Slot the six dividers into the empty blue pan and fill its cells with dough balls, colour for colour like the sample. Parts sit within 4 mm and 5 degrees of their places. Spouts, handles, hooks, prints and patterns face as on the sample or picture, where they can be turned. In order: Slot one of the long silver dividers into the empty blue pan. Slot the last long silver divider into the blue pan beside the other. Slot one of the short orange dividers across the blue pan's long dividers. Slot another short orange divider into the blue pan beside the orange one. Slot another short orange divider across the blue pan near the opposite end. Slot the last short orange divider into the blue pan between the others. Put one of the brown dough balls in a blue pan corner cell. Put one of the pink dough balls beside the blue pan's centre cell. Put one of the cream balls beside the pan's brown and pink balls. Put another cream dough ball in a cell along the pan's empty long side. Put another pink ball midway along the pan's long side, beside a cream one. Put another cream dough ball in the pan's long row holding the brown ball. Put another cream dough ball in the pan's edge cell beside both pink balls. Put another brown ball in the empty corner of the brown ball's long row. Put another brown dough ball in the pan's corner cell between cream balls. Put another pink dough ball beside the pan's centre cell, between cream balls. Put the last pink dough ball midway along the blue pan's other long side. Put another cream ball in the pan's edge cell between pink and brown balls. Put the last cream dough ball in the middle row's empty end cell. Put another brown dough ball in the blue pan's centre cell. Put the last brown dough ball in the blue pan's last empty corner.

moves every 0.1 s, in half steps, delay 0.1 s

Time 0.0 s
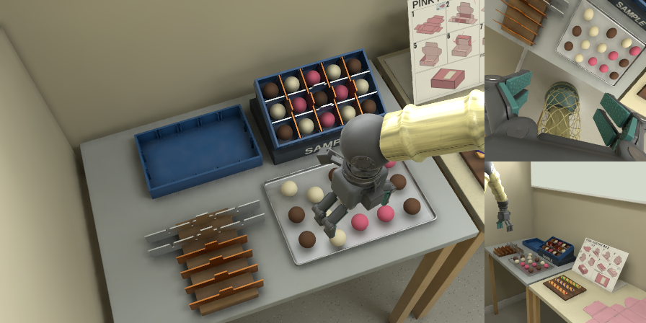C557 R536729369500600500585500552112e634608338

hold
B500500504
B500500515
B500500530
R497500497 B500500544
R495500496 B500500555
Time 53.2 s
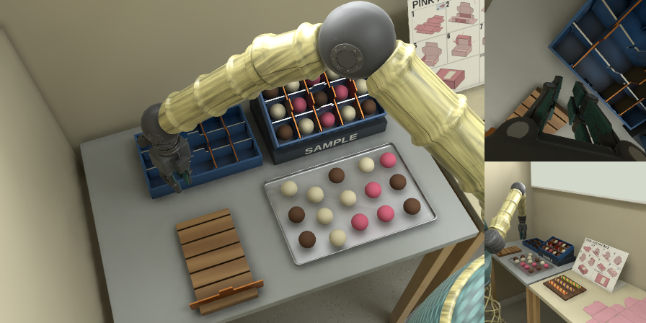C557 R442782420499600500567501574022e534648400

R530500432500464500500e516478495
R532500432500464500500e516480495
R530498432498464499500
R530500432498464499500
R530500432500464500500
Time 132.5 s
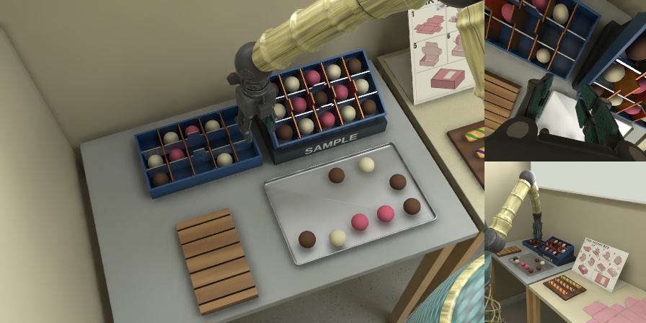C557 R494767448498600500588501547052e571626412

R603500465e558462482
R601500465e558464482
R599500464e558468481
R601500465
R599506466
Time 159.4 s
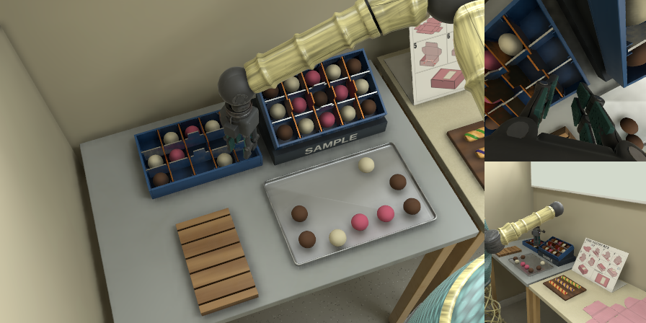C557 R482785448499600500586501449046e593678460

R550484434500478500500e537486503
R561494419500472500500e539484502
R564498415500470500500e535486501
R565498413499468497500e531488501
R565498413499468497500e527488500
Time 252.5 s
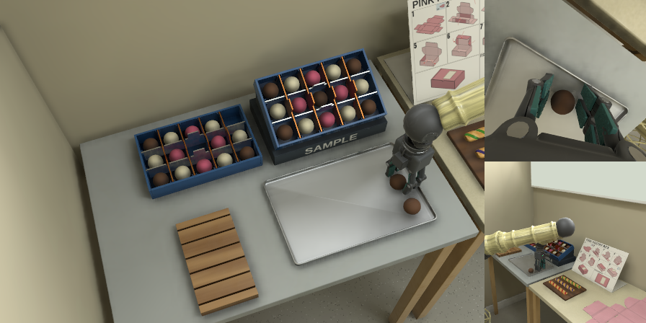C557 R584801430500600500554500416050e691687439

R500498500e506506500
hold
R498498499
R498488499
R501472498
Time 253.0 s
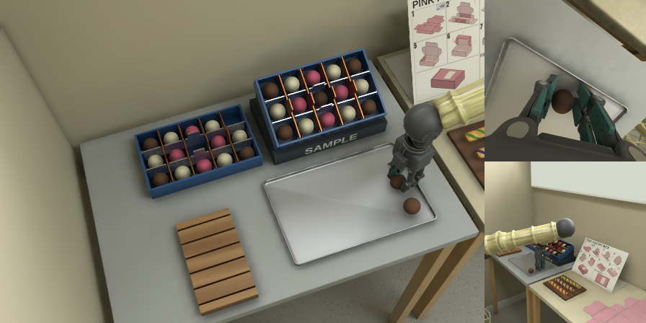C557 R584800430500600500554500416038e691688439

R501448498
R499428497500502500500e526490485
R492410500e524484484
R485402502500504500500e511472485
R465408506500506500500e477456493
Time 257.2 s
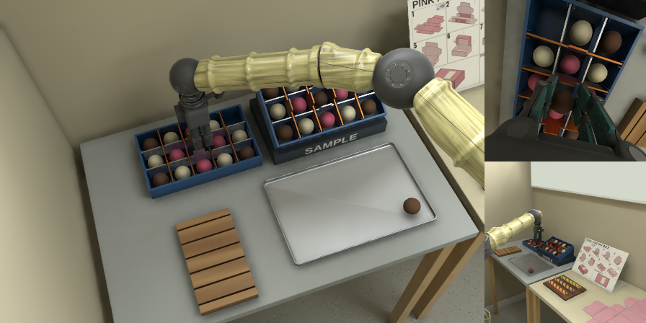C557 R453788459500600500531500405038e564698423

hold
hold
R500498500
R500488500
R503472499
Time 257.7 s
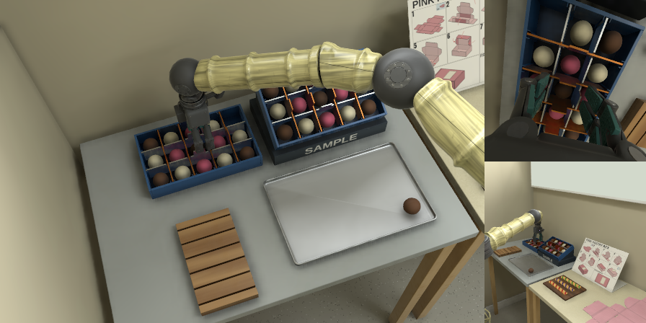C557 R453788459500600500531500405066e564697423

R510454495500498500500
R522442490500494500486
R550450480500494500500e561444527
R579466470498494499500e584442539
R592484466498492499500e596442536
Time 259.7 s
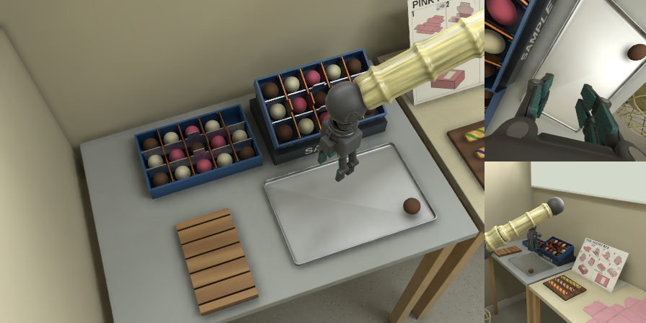C557 R544774423499600500560500420052e654664439

R600502460499492497500e599514493
R600500460499490497500e604522491
R600502460498492499500e605530487
R598508462499494497500e603538486
R586522466501494498500e587544490
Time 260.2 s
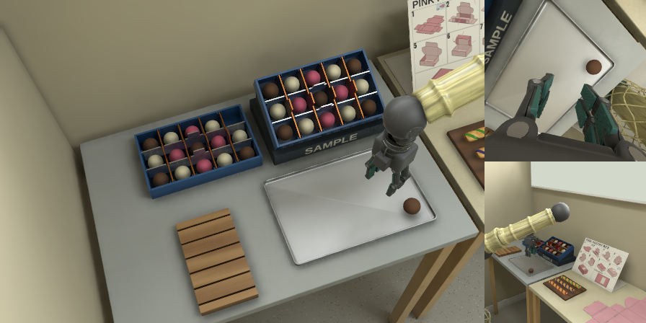C557 R569775413499600500566500425052e678669437

R569542473501496498500e560550496
R541562483499498497500
R517570493
R503554499
R501534498
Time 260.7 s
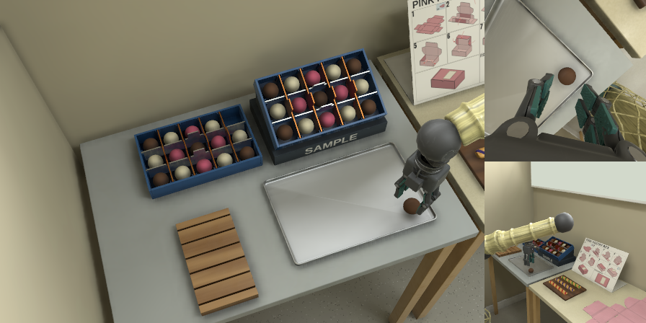C557 R585787407500600499568500427052e690680437

R501514498
hold
hold
hold
R498514499e494510505
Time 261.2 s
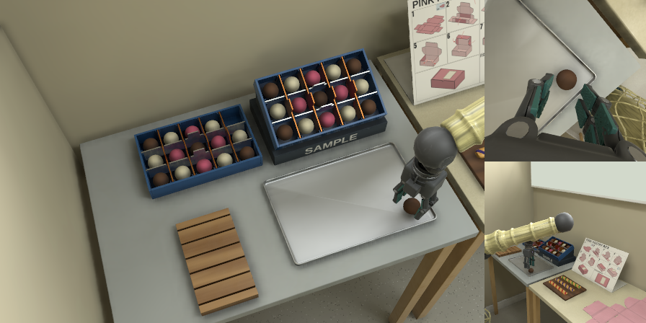C557 R585792407500600499568499427052e688680438

R497530501
R497536501
R498534499
R501524498
R501512498
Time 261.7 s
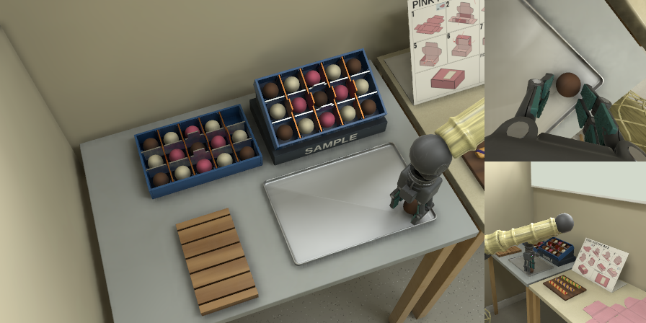C557 R584800407500600499568499427052e683683440

hold
hold
R500498500500500500486
hold
hold
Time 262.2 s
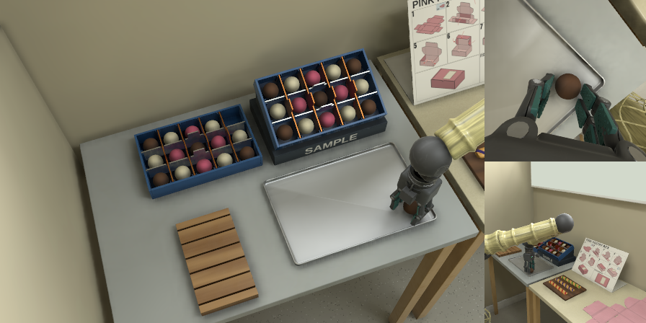C557 R584801407500600499568499427041e683683440

hold
R498498499
R498488499
R499472497
R501448498500502500500e527490487
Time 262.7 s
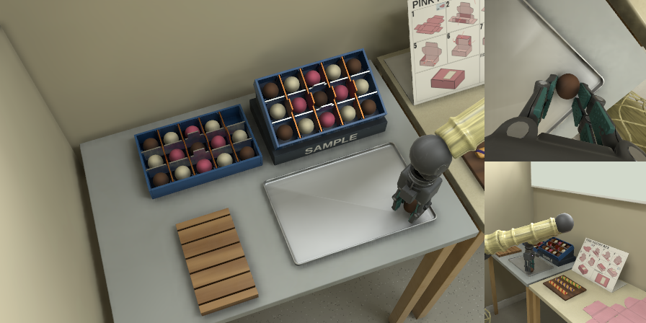C557 R584798407500600499568499427038e685682439

R501424498500504500500e540486481
R498406499500508500500e539478477
R493396502501510498500e532472477
R482394509501510498500e517464478
R469400520500510500500e497456482
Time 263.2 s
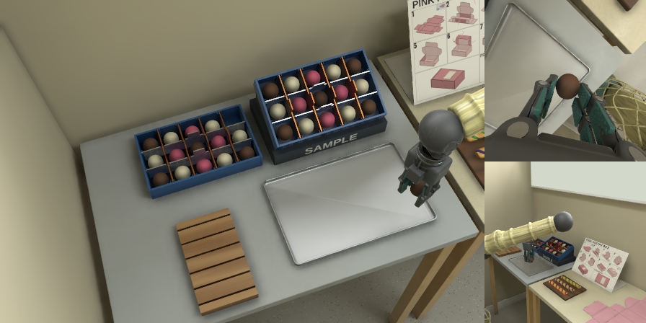C557 R583772408500600500563500422038e694676433

R448424532500512500500e464448493
R427450544501512498500e432446504
R414476553501512498500e413454510
R408492559500512500500e404464512
R406500561500512500500e404470512
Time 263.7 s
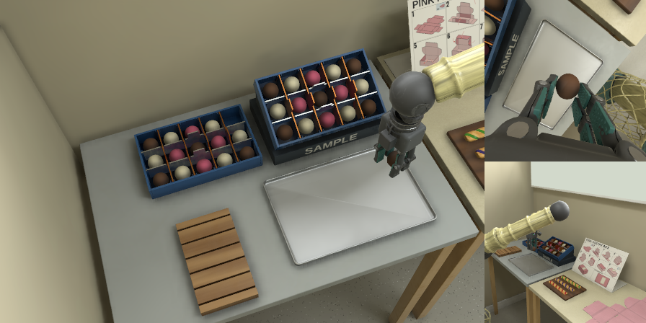C557 R563760421501600499553499415038e676663434

R406500559502514501500e404480512
R406500559501514503500e409486509
R406500559501514503500e412490508
R408500559502514501500e410496507
R408500559502512501500e410500505
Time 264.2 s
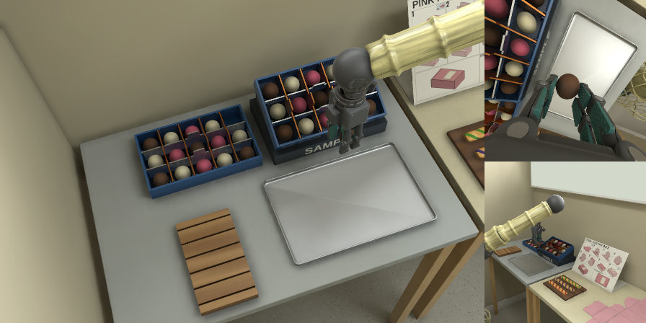C557 R540760436501600499543499410038e655659436

R406500559501512503500e411506504
R406500559501514503500e411510502
R408500559502514501500e410514499
R407502561502514501500e409518497
R406502561501512503500e409522495
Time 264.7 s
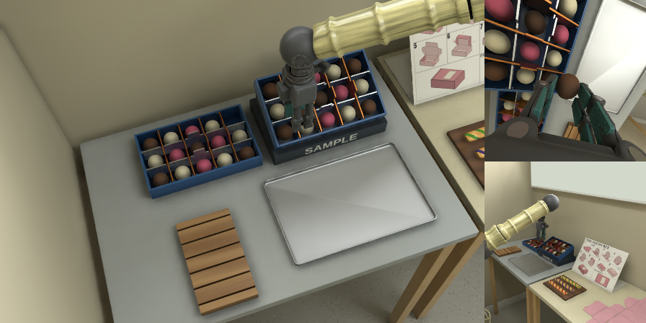C557 R514760452501600499531498405038e629661437

R406500561503512503500e408528494
R408500559504512501500e406534492
R408500559502512501500e404538487
R406500561502512501500e398546483
R408502559504510501500e398550478
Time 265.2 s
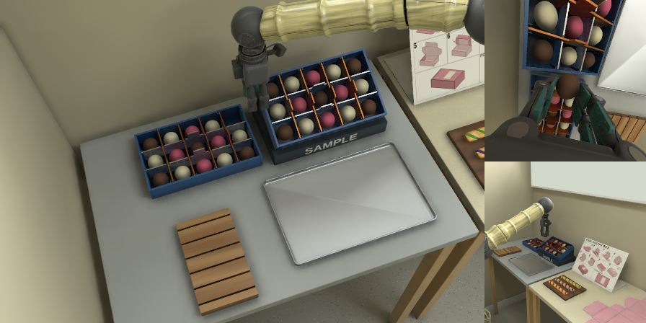C557 R488760469501600498520498402038e602670435

R421514551504508501500e409552478
R437528541502506501500e422558480
R457558531502504501500e441562488
R475588519e463560497
R488598511e480556502
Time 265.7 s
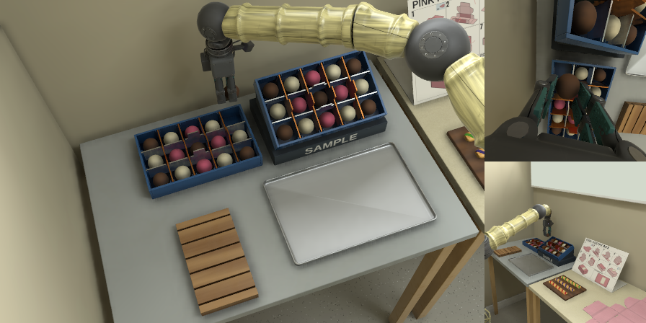C557 R470772480501600498514498401038e576690430

R496590505e492546504
R502564501
R503536499
R501516498
hold
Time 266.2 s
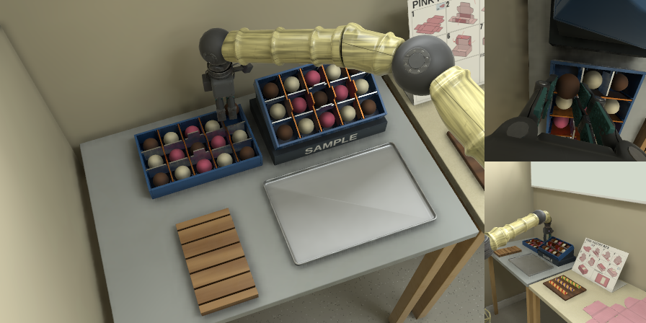C557 R470788481501600499514499401038e574698431

hold
hold
R502510501502502501500
R502520501
R503522499
R500520500
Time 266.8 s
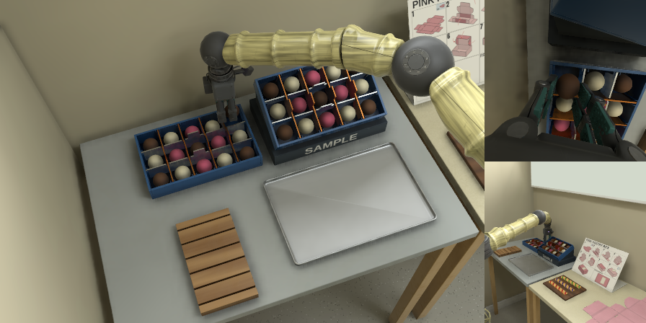C557 R470791481500600500513500401038e574699431

R500512500
R501506498500500500528
hold
hold
hold
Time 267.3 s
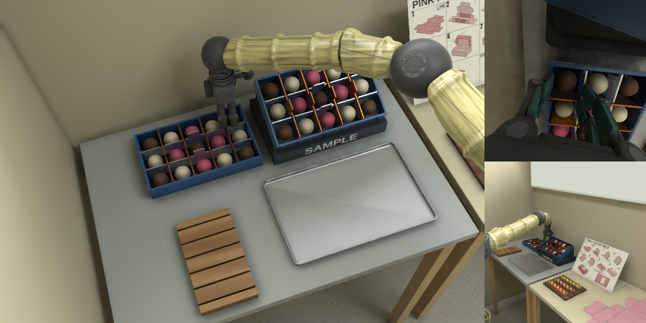C557 R470793481500600500513500401064e574700431

R498498499
R498488499
R501474498
R501456498500498500500e510480501
R500440500500494500500e508476500
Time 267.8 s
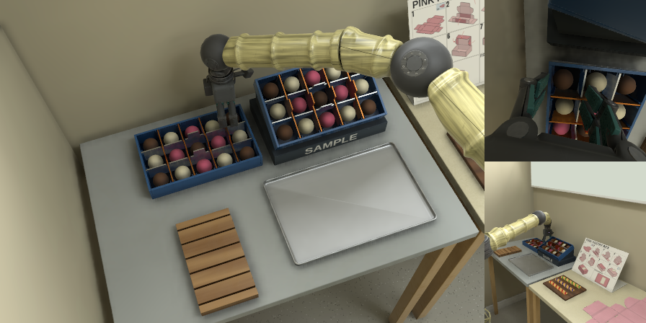C557 R470791481500600500513500401067e574698431

R499424497500490500500e509464497
R495418490500486500534e506460494
R480422469500480500500e498460487
R467436446500478500500e487464481
R456448427501476498500e478470476
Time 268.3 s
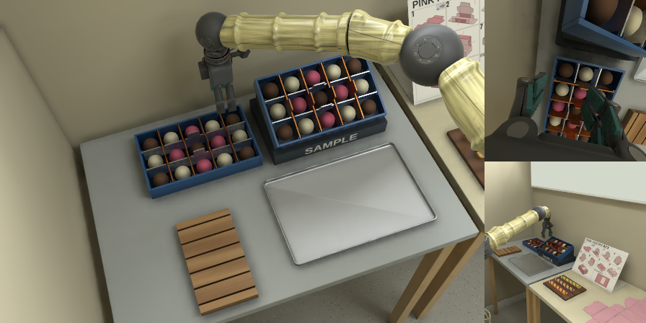C557 R468771478500600500525500403080e576688429

R448460419501476498500
R447464416500476500500
R449466417498476499500
R454468425498480499500e471488472
R459472437499486502500e476492478
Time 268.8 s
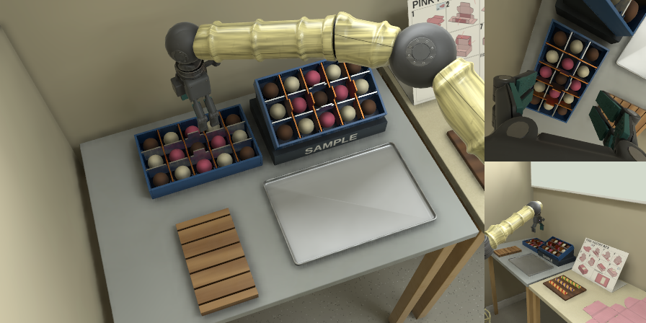C557 R453758454501600500548500412101e566680420

R472480456500490500500e483494482
R483488474500494500500
R492494487
hold
hold
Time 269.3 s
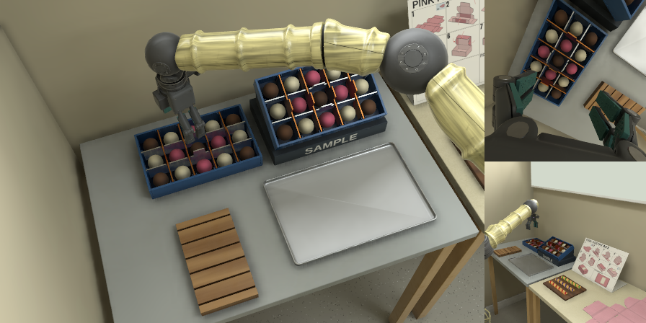C557 R448754445500600500554500416101e563679417

hold
hold
hold
hold
hold
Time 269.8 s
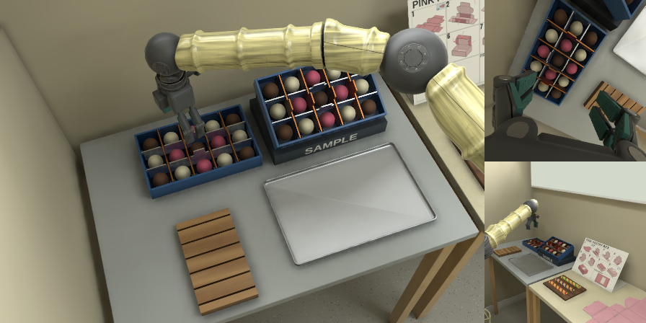C557 R448754445500600500554500416100e563679417

hold
hold
hold
hold
hold
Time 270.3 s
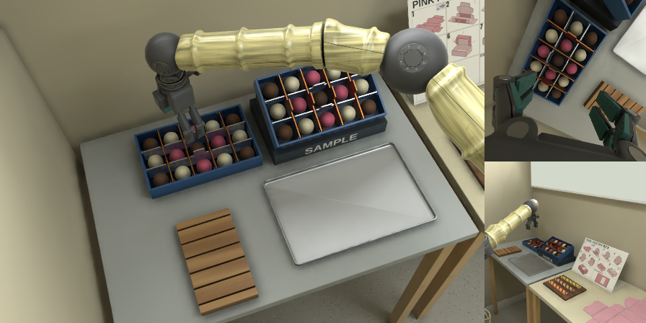C557 R448754445500600500554500416101e564679417

done
